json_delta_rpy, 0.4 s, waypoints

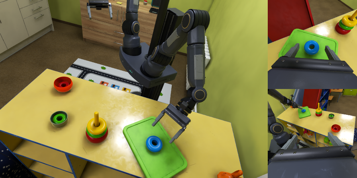R 354 -84 331, 18 81 -55, 97 -25 -4, 110. L 342 608 104, 74 15 -66, 20 -98 0, 93. Camera 709 801 705, -44 -56 -70, -85 50 15

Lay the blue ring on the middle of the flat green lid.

{"right": {"position": {"x": 0.0, "y": -0.3, "z": 0.0}}, "left": {"position": {"x": -45.3, "y": -8.8, "z": 42.5}, "rotation": {"roll": -0.1, "pitch": 0.0, "yaw": -0.1}}}
